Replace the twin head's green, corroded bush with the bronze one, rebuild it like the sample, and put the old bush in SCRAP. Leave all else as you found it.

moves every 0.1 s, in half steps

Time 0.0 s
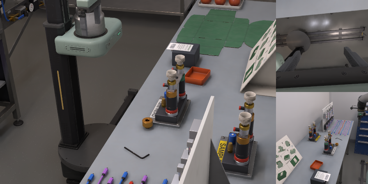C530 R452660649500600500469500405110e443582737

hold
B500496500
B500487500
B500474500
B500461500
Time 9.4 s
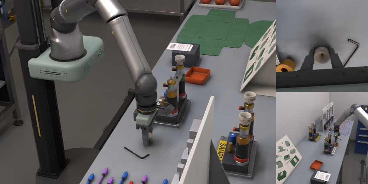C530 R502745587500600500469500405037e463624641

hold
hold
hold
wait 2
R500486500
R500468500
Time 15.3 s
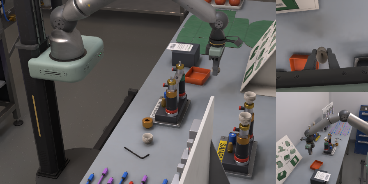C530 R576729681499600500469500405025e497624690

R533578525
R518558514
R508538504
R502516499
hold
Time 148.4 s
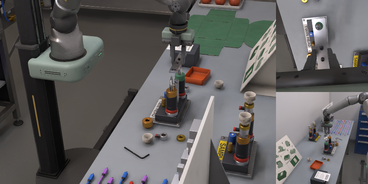C530 R534691637500600500595500469027e456597666

R582512542
R586536544
R579560539
R570576534
R556588529
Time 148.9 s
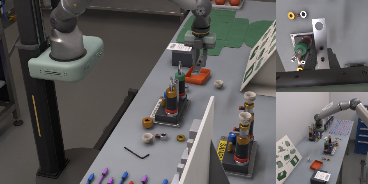C530 R555702648499600500595501469027e474609666

R547596524
R535600518
R526604513
R516602508
R508594504
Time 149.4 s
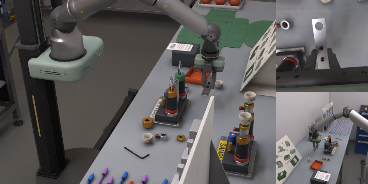C530 R564730652500600500595501469027e487626665

R502570503
R501544502
R500520500
hold
hold
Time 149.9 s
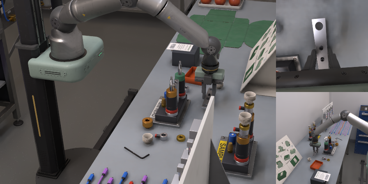C530 R565741653500600500595500469027e490632664

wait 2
R500506500
R500514500
R500518500
R500516500
R500514500
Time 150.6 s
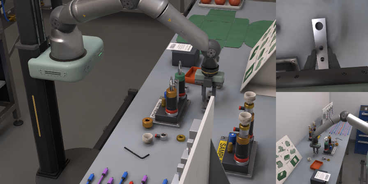C530 R565745653500600500595500469027e491635664

R500512500500500500515
hold
hold
hold
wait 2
R499486498
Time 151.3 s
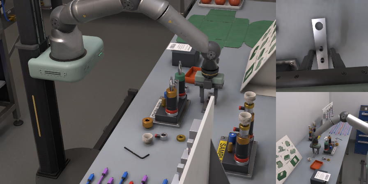C530 R565746653500600500595500469042e492635663

R499468498e488480497
R494444499500508500500e480464500
R487428500500522500504e475448507
R474414500500552500500e466430519
R459408497500582500504e458418528
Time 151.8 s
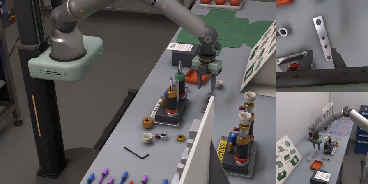C530 R560728652500600500582500443050e486623665

R449406497500596500500
R445406495501600502500
R441408496501602502500
R438412496501600502500
R441420496501590502500
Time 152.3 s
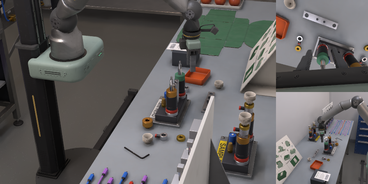C530 R544703651501600500502500400050e471601676

R445432495501578502503
R453454496500550500500
R465478497500524500500
R480512498500510503500
R493542501
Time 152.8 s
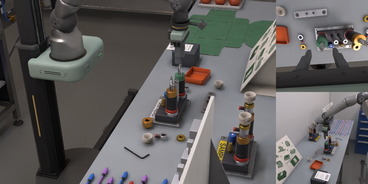C530 R535697650500600500469500405053e462593682

R500560500
R500564500
R500562500
R500554500
R500540500
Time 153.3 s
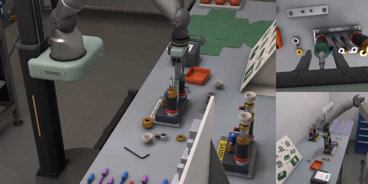C530 R535713650499600500469500405053e469598679

R500526500
R501512502
R500506500502500499460
R500502500500500500460
R500500500500500500461
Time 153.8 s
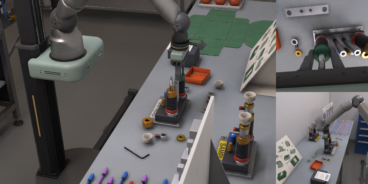C530 R535716650500600500469500405039e470600678

hold
hold
hold
R500486500
R500470500
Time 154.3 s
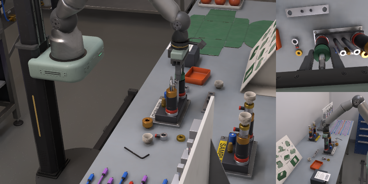C530 R535714650500600500469500405039e470600678

R500450500
R500438500
R500432500
R500434500
R500436500
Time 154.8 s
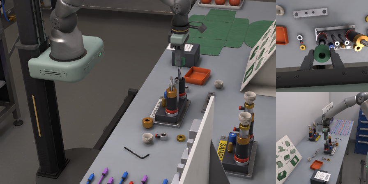C530 R535697650500600500469500405039e463594681

R501440502
R507454512
R514476530
R523504555
R531524575
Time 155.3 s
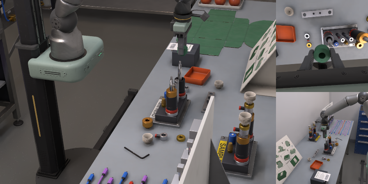C530 R539691659500600500469500405039e462592685

R536540584
R536548584
R536554584
R536556581
R535558580
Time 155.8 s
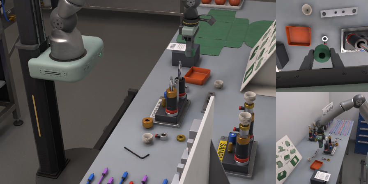C530 R549705682500600500469500405039e472597692

R534560578
R532562576
R531566575
R528566567
R525564557
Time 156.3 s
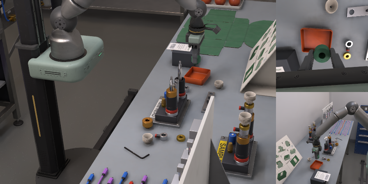C530 R557723702499600500469500405039e485607700

R517550538
R508534519
R501516504
R500504500
hold
hold
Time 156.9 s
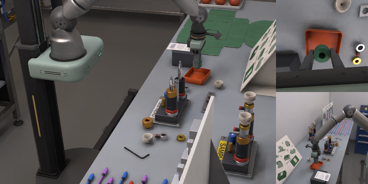C530 R559730706500600500469500405039e490612702

R499508498
R499522496
R499534496
R500538497
R499536498
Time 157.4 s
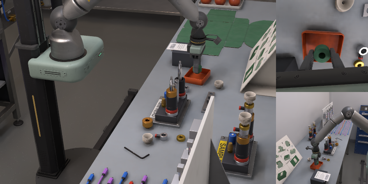C530 R558737705500600500469500405039e493616702

R500530500
R500520500
R500514500499500498511
R500508500
hold
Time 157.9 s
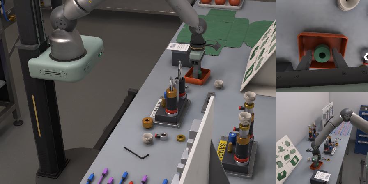C530 R558743705501600500469500405050e495619702

hold
hold
hold
R500486500
R500468500
R499448498
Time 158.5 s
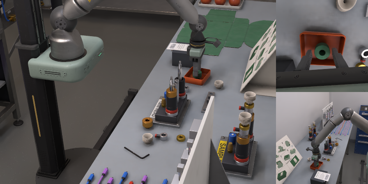C530 R558738705501600500469500405050e494617702

R496434495501498502500
R490418485501494502500e460454481
R482408471500490500500
R472410455500484500500
R466418448498480501500
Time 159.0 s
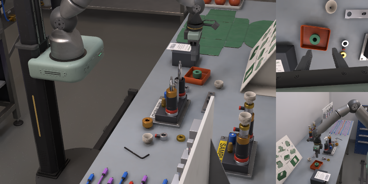C530 R553715698500600500479500402050e482604698

R462426439498478501500
R460432433500476500500
R457440427501476502500
R453448425501476502503
R451454422500476500500
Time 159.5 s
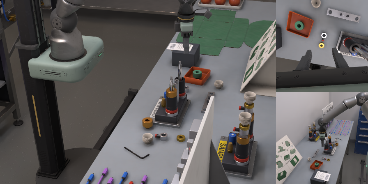C530 R542698678500600500502500400053e466593690

R448460418500476500500
R449466416498476501500
R446472412498476501500
R446480412500476500500
R446488412500476500500
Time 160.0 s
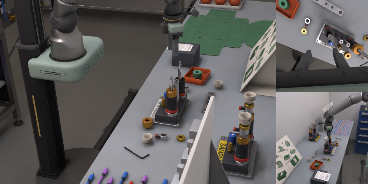C530 R527690654501600500524500403053e454588684

R446498412500476500500
R446506412498476501500
R448516411498476501500
R447528414500474500500
R451542419500476500500
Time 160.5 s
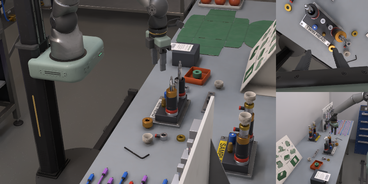C530 R512694630501600500547500412053e448589675

R455554426500476500500
R461568434500476500500
R465580443498476501500
R474588457498478501500
R480594468500480500500
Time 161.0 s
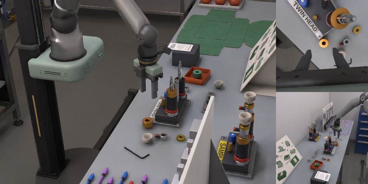C530 R503716615500600500565500424053e450597660

R485594478500486500500
R493588488499490498500
R498566494
R498540497
R500518500
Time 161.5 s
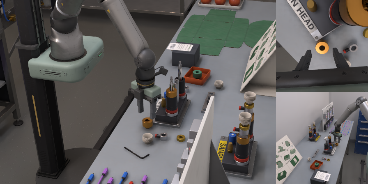C530 R501734612501600500570500428053e454607650

hold
hold
hold
R500510500
R500524500
R503536500
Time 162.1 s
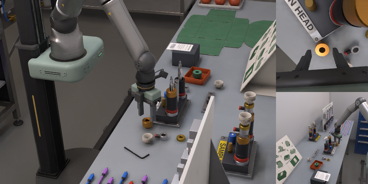C530 R502737612501600500570500428053e455609649

R503540500
R500532500
R500520500
R500510500
hold
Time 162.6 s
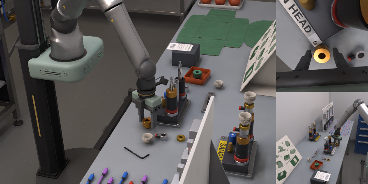C530 R502744612501600500570500428053e458613647

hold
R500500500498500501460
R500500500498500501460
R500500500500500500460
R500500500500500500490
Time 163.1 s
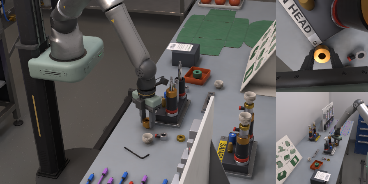C530 R502744612500600500570500428036e459613647

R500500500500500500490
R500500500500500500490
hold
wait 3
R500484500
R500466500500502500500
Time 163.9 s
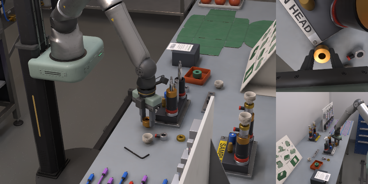C530 R502741612500600499570500428037e458613648

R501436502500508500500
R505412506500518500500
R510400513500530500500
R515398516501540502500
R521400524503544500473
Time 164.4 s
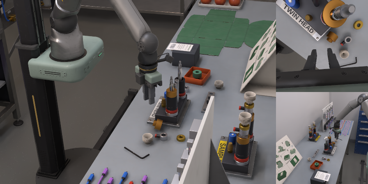C530 R505717615500600500549500413026e453600659

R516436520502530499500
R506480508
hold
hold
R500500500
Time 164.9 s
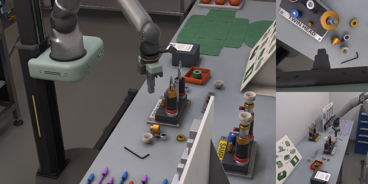C530 R506711617500600500541500409000e452596663

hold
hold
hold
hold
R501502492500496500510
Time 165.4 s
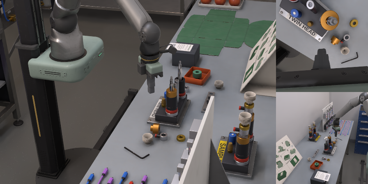C530 R506711617500600500541500409000e452596663

R502508483500490500522
R505526473500468500500
R507544464500442500524
R508564455500420500500
R507576454500408500500
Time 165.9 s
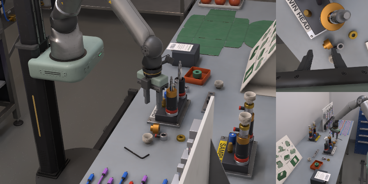C530 R508723608500600501580500440046e453604653

R506578462500416500500
R505572473499434498500
R503564488499464498500
R500556497
R500540500
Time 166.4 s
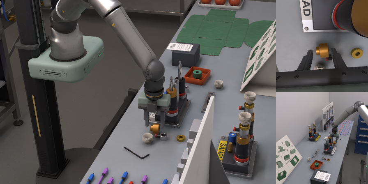C530 R509741603500600501597500476046e455618641

R500526500
R500516500
R500512500
R500508500
R500504500500500500460
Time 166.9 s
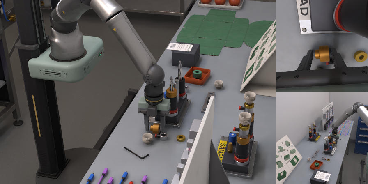C530 R509745603500600500597500475045e457621639

R500500500500500500460
R500500500500500500468
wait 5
R500500497
hold
hold
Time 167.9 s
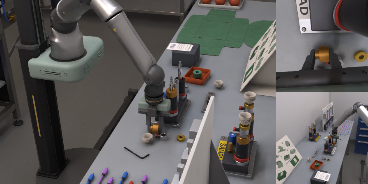C530 R509745603500600500597500476032e457621639

hold
R500484500
R500468500
R500448500
R498438501
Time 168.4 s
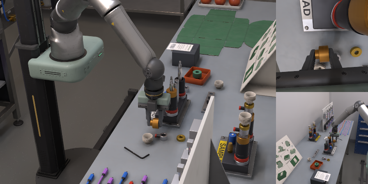C530 R509736603500600500597500476032e455618641

R496436501500504500500
R493444501500516500500
R480460500500548500500
R466476502500580500500
R456486502500600500500
